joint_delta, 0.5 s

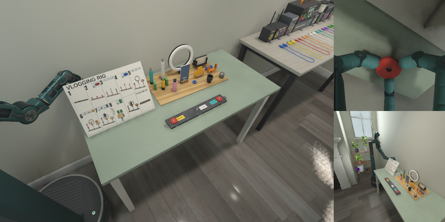R joints 46 30 71 -24 -68 -142, 416 -402 10, 0 0 -100, -16 99 0, 36, tips 0 -27 136, 22 13 136, -22 13 136. Torso joints 629. Base. Camera -513 -548 846, 61 -25 -76, -38 -93 0

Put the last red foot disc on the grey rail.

R501502532512473475485t500506498i493496497m507496497 B500500500
